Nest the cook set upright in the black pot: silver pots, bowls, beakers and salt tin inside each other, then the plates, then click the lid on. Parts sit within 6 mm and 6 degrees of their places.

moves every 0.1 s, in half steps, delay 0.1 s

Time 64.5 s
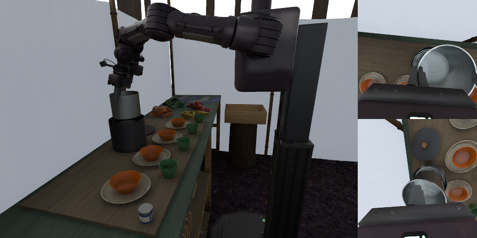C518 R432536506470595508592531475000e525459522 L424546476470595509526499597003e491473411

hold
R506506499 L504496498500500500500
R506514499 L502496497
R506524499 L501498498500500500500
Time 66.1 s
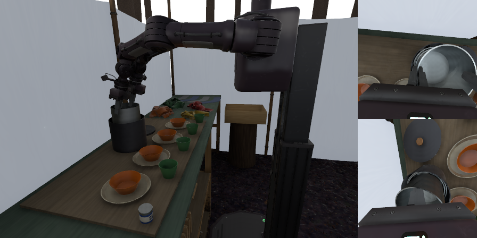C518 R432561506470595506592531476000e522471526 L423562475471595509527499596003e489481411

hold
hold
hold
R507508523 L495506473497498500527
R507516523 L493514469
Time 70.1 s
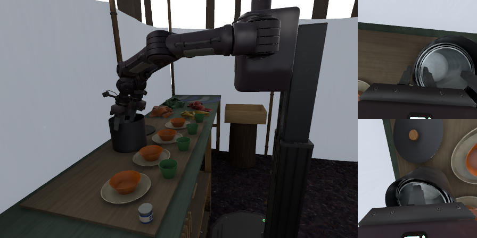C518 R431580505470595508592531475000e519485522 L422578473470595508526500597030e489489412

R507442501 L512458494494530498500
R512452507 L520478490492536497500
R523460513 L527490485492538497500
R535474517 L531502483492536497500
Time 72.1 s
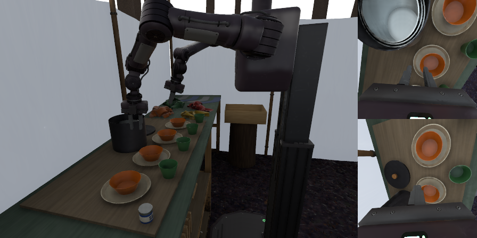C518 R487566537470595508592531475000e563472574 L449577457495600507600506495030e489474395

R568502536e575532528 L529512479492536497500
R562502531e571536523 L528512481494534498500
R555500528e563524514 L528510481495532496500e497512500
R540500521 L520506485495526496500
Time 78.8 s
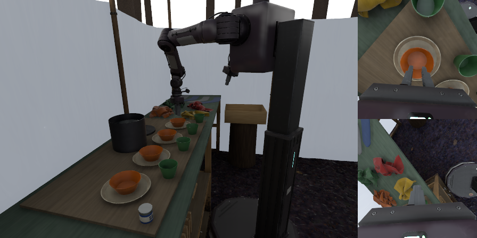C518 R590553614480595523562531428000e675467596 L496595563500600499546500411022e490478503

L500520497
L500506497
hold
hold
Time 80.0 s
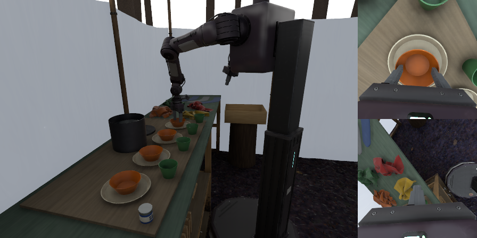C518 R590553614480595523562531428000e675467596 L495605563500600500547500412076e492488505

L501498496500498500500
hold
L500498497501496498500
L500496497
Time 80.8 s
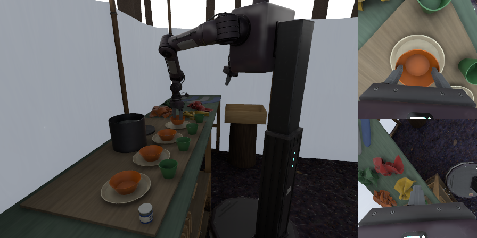C518 R590553614480595523562531428000e675467596 L495601563500600501550500413076e490485502

L454430449498484499500
L442444434498480499500e467460438
L437450431500478500500e469462433
L436452429500476500500
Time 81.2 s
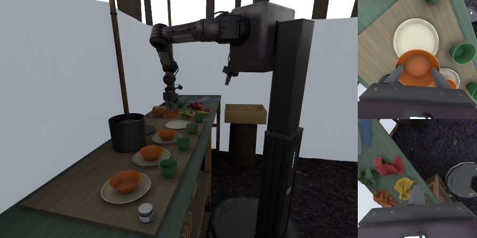C518 R590552614480595523562531428000e675467596 L484584551500600500561500421076e482475489

L436454427500476500500
L436452429500478500500
L436452429498478499500
L436454429498478499500e495476438
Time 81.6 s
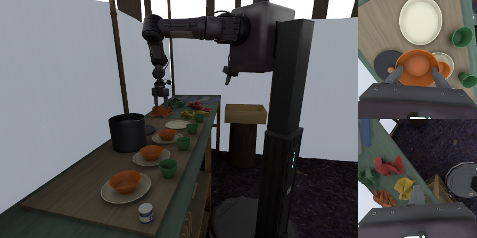C518 R590553614480595523562531428000e675467596 L469573535500600501574500433076e476469471

L436458427500478500500
L434462425500476500500
L431472423500476500500
L428480423500478500500
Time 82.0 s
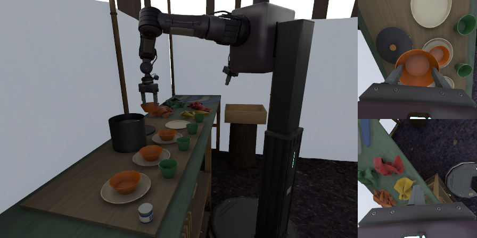C518 R590553614480595523562531428000e675467595 L455565519500600501585500447076e476465456

L429488422500478500500
L429494422499478502500e504500472
L432498424499478502500e503500480
L436498429500478500500e503500487
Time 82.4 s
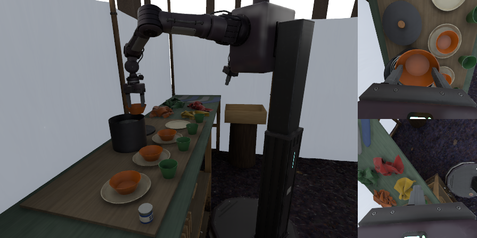C518 R590553614480595523562531428000e675467596 L438562502500600500593500463076e477466445

L450500443500484500500e502502491
L467498464500490500500e500506497
L485500480499494502500e498506506
R501500498 Le499500504
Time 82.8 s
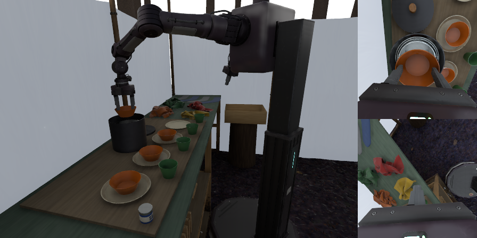C518 R590553614480595523562531428000e675467596 L429562492500600500596500474076e477467442

hold
hold
hold
L503514500
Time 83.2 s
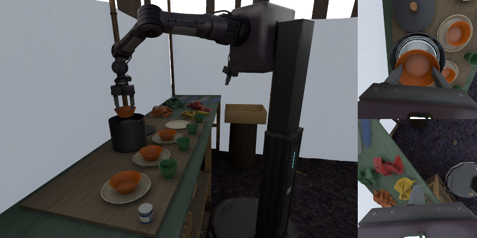C518 R590553614480595523562531428000e675467596 L428563492500600500596500474076e477467442

L502532501e495522509
L502556501
L504576501
L503584500
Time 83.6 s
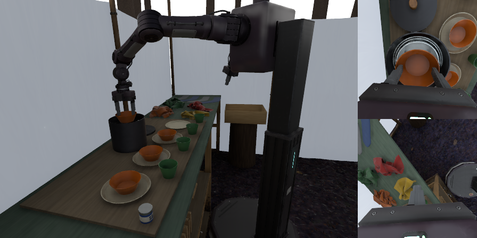C518 R590553614480595523562531428000e675467596 L429572492500600500596500474076e477471444

L501588498
L501588498
L501582498
L501564498
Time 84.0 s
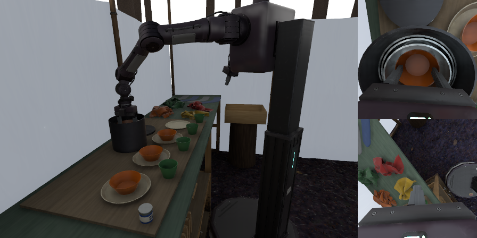C518 R590553614480595523562531428000e675467596 L429592493500600500596500474076e476479451

L501546498
L501530498
L502520497
L501510498
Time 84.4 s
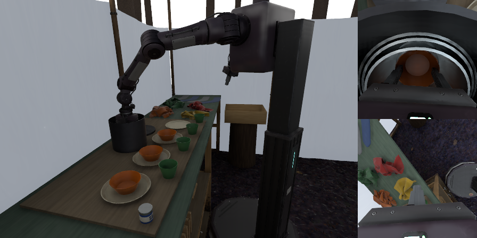C518 R590553614480595523562531428000e675467596 L429602493500600500596500474076e476486456

L501502498
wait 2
L501500498500502500490
L501500498500502500490
L501500498500502500490
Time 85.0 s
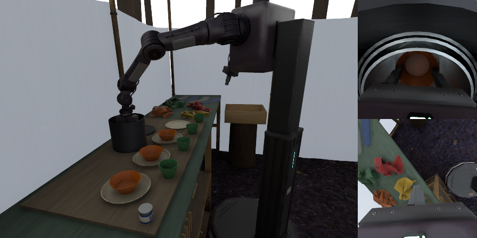C518 R590553614480595523562531428000e675467596 L429603493500600500596500473076e476487456

hold
hold
L501496496500502500460
L501480496500504500460
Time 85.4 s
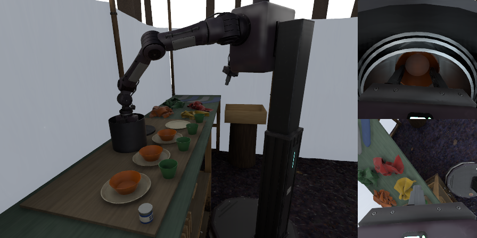C518 R590553614480595523562531428000e675467596 L429603493500600500596500472066e476487456

L501458498500504500460
L500430500500506500500
L501408498500508500471
L504400498500510500500
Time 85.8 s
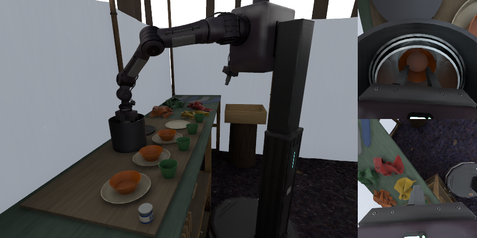C518 R590553614480595523562531428000e675467596 L429594493500600500595500469037e476481452

L511402499501510498500
L532414508501510498500
L557430514500510500500
L578458520498510499500
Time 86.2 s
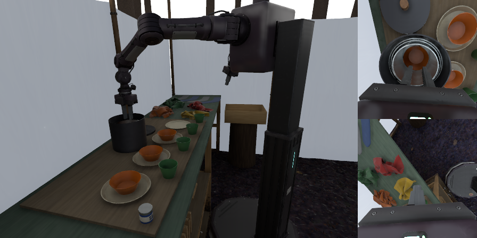C518 R590553614480595523562531428000e675467596 L432573494500600501592500462022e477473442

L591484526498510499500
L596508527500510500500e503498492
L596524527501510498500e500500500
L591540526501510498500e495508519
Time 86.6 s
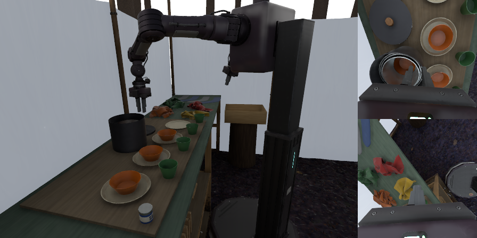C518 R590553614480595523562531428000e675467596 L449567498499600500589500455022e479471436

L586554524500510500500
L577566522500510500500
L568576517501510498500
L554582515501510498500
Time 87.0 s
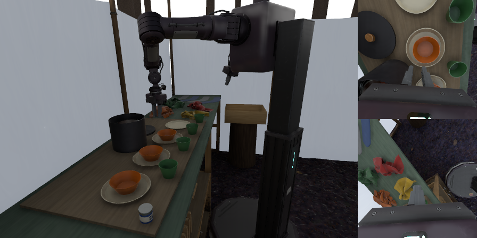C518 R590553614480595523562531428000e675467596 L470580505499600500585500447022e477474441

L541580509500508500500
L523564506
L510544500
L502522497
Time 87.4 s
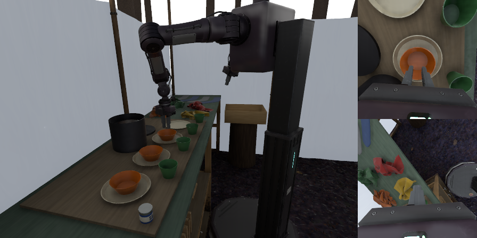C518 R590553614480595523562531428000e675467596 L479595508500600499582500443022e476481450

Le501510496
hold
hold
L500512497500500500540
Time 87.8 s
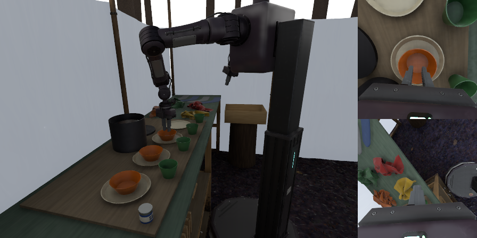C518 R590553614480595523562531428000e675467596 L480600508500600500582500443022e476483450

L500524497500500500540
L500522497500500500540
L498514499502500501540
L501510496502498501540
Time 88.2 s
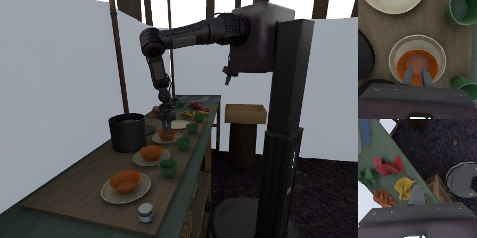C518 R590553614480595523562531428000e675467596 L480603508500600500582500443022e476485451

L501504496501498498538
hold
L500500500500498500500
hold
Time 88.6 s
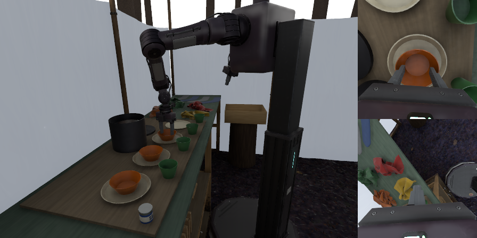C518 R590553614480595523562531428000e675467596 L480605507500600500583500444072e476486451

L500500500500498500500
L500500497500496500500
L500496497
L500482497
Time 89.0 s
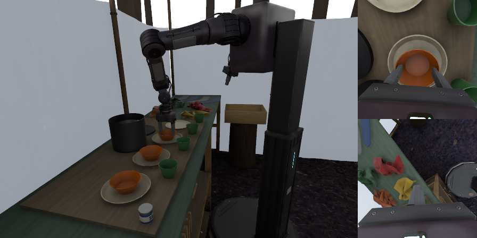C518 R590553614480595523562531428000e675467596 L480605508500600500584500446077e476486452

L500462497
L497436498500498500500
L492416494500496500500e501462470
L486408492500494500500
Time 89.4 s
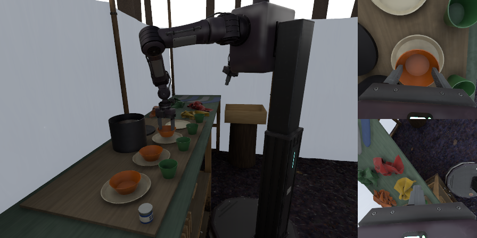C518 R590553614480595523562531428000e675467596 L479597508500600500584500446077e476482448

L481406492500490500500
L473408489500488500500
L461414485500488500500
L444426481500488500500
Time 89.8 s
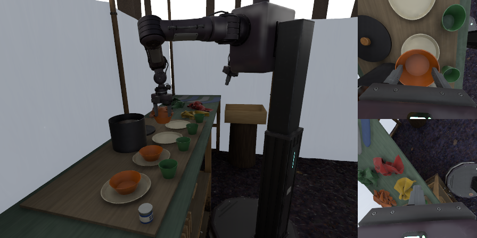C518 R590553614480595523562531428000e675467596 L475576506500600501588501452077e478475439

L429442477500488500500
L417464473498488499500
L411484471498488499500
L407494470500488500500e497490510
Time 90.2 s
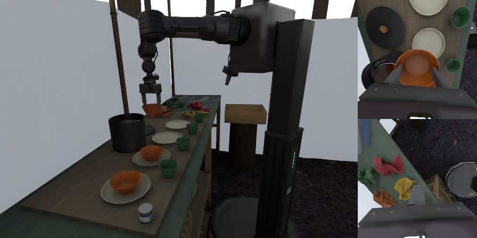C518 R590553614480595523562531428000e675467596 L460563501500600500592500461077e479472434

L407498470502490501500
L411498471500490503500
L420500473499490502500
L436498481500492500500
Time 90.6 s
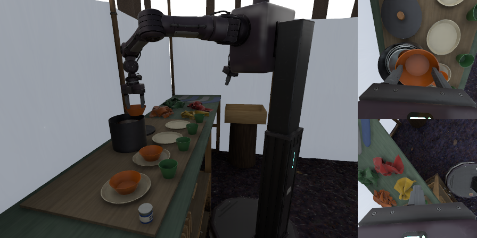C518 R590553614480595523562531428000e675467596 L439562495500600500595500469077e479471437

L458498485500494500500
L482498491
hold
L501498498
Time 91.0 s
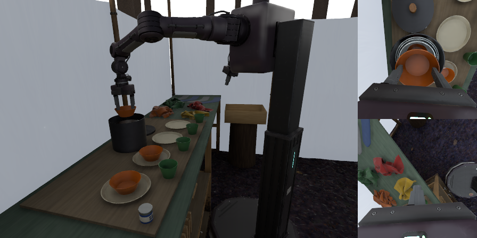C518 R590553614480595523562531428000e675467596 L429562492501600500596499473077e477471441

hold
L501504498
L501520498
L501542498
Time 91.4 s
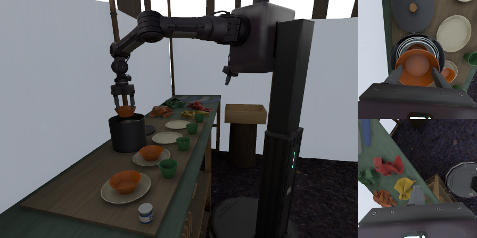C518 R590553614480595523562531428000e675467596 L429562492500600500596500473077e477472441

L502572497
L502594497500500503500
L501604498e493536535
L501602498e494538543
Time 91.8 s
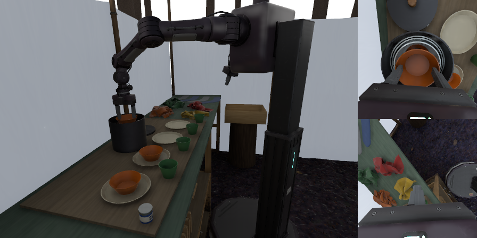C518 R590553614480595523562531428000e675467596 L429578492500600500596500473077e477477445

L501588498
L501568498
L501546498
L501528498
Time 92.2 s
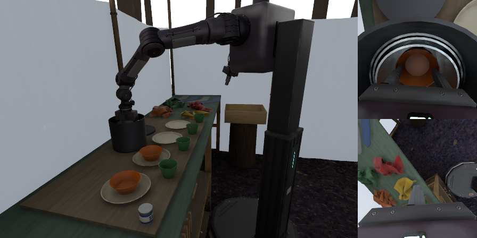C518 R590553614480595523562531428000e675467596 L429598492499600500596501473077e476485452

L501512498
L501502498500500500500
hold
hold
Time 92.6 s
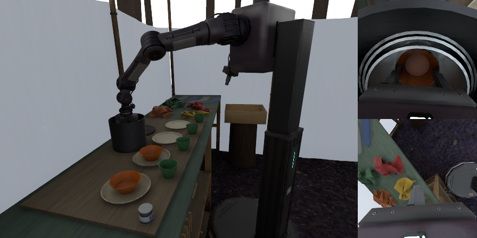C518 R590553614480595523562531428000e675467596 L429601492500600500596500473077e476487454

L501502498500500500490
L501502498500498500490
L501502498502498501490
hold
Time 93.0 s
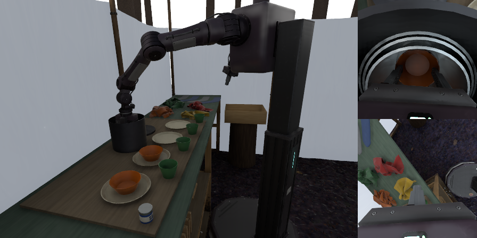C518 R590553614480595523562531428000e675467596 L429601492500600500597500474077e476487455

L501502496500498500500
L501496496500498500460
L501478498500498500460
L502458497500496500460
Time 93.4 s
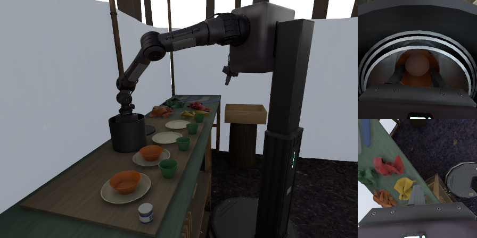C518 R590553614480595523562531428000e675467596 L429601492500600500597500475067e476487454

L501432498500492500500
L501410496500490500460
L504402495500490500472
L510404487500490500500e505460461
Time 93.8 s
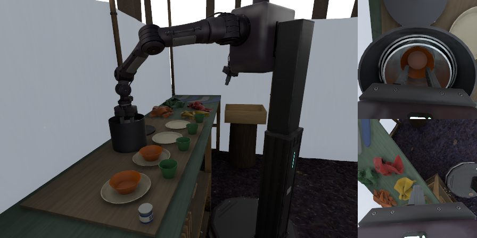C518 R590553614480595523562531428000e675467596 L429587492499600500598501480036e476481447

L526416470500490500500e512466443
L544436451498490499500
L556466435500490497500
L562490427501488498500
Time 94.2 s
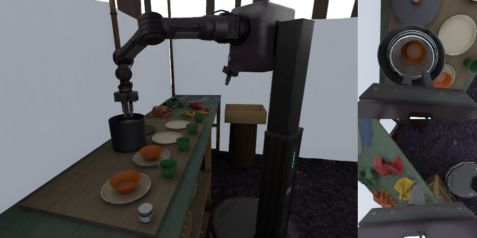C518 R590553614480595523562531428000e675466596 L434569486499600500599501488022e480474433

L566512422500488500500
L566526425500490500500
L562542431501490498500e544514441
L558556436501490498500e539512454
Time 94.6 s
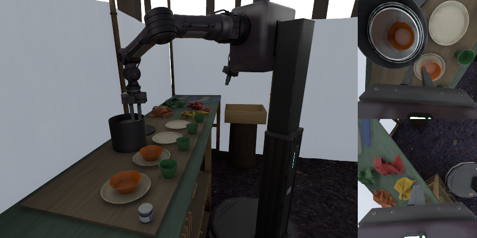C518 R590553614480595523562531428000e675466596 L448570470499600500600501496022e490475414

L553566442498490499500e534508466
L548572449500490500500
L538580458500490500500
L529580467500492500500
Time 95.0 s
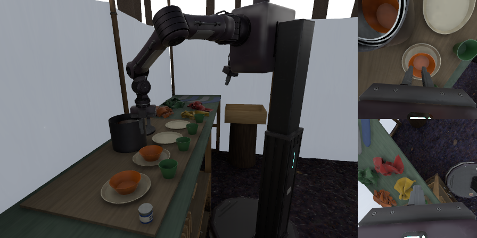C518 R590553614480595523562531428000e675467596 L460585457500600500600500504022e497477405

L516564480
L506542492
L504520498
hold
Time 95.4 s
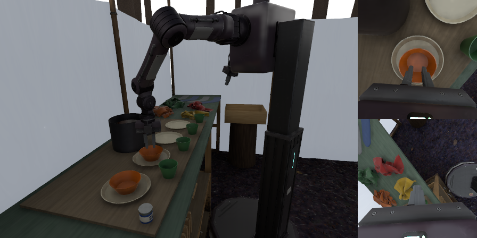C518 R589553614480595523562531428000e675467596 L464599452500600500600500508022e494477409

hold
hold
hold
L500500500
L498506499500500500540
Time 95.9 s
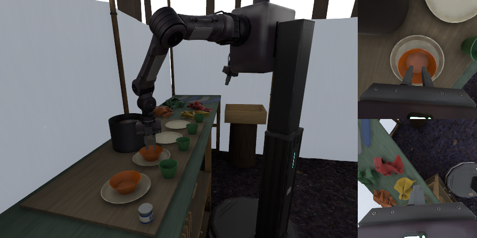C518 R590553614480595523562531428000e675467596 L464600452500600500600500508022e494477409

L500516497500500500540
L501520498500500500540
L501518498500500500540
L501512498500502500540
